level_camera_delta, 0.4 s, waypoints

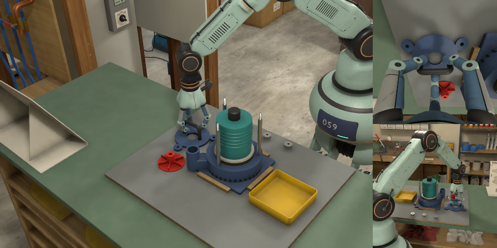R -32 881 1214, 0 100 0, 30 0 -95, 36, tips 0 -26 146, 23 13 147, -22 13 146. Camera 1802, -4 58 81, 100 6 0

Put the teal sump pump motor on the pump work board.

R500442500500499500507t500494500i505503500m494503500
